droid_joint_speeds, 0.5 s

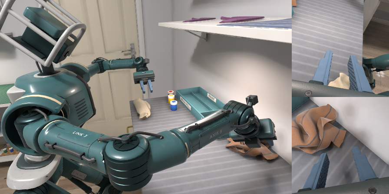R joints 92 42 -91 66 90 -47 -33, 709 -265 107, 64 27 -72, 69 -61 39, 41. L joints 83 76 -79 112 141 -60 -64, 410 189 155, 5 -86 -50, -100 -6 0, 28. Torso joints 267. Base. Camera 303 -709 498, 10 92 -39, 99 -13 -7

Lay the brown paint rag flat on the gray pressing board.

[-0.05, -0.14, -0.02, -0.19, -0.01, 0.10, 0.60, 0.65, 0.00, 0.00, 0.00, 0.00, 0.00, 0.00, 0.00, 0.75, 0.001, 0.000, 0.000, 0.000]
